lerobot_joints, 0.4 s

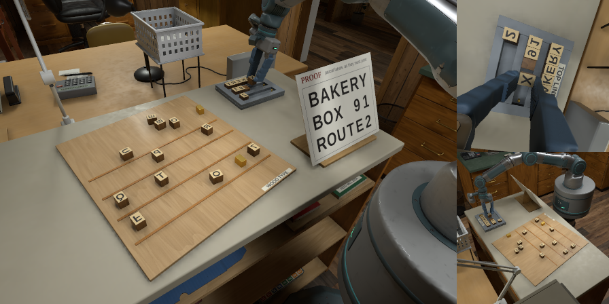R joints 25 66 50 16 65 70, 730 -262 61, 11 23 -97, 97 -22 5, 26. Torso joints 222. Base. Camera 140 489 514, 51 -55 -66, -72 -70 3
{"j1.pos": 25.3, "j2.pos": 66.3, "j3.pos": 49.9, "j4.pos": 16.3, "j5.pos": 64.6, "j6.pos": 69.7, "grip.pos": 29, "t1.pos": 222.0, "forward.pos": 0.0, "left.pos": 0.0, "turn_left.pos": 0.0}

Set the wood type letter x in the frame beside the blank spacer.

{"j1.pos": 25.2, "j2.pos": 66.0, "j3.pos": 50.8, "j4.pos": 16.3, "j5.pos": 63.7, "j6.pos": 69.9, "grip.pos": 18, "t1.pos": 222.0, "forward.pos": 0.0, "left.pos": -0.1, "turn_left.pos": 0.0}
